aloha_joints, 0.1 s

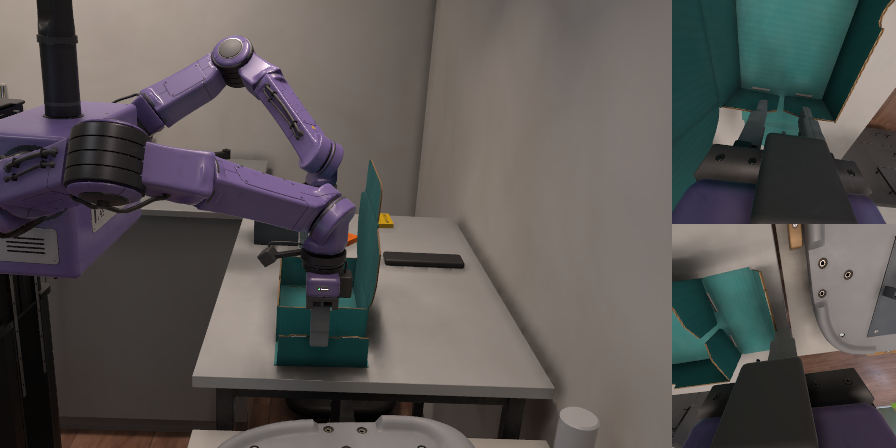R joints 121 38 47 94 -42 -81 60, 537 -221 76, 0 0 -100, 9 -100 0, 0. L joints 129 23 42 98 -35 -70 -17, 508 128 81, 1 1 -100, -100 -6 -1, 46. Torso joints 731. Base. Camera 579 -1174 603, -3 94 -33, 100 5 6
[2.244, 0.401, 0.729, 1.717, -0.618, -1.228, -0.295, 0.49, 2.119, 0.669, 0.828, 1.639, -0.737, -1.422, 1.042, 0.00, 0.731, 0.000, 0.000, 0.000]

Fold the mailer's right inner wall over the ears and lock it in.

[2.221, 0.400, 0.723, 1.714, -0.629, -1.211, -0.302, 0.51, 2.103, 0.606, 0.844, 1.632, -0.725, -1.397, 1.082, 0.00, 0.730, 0.000, 0.000, 0.000]
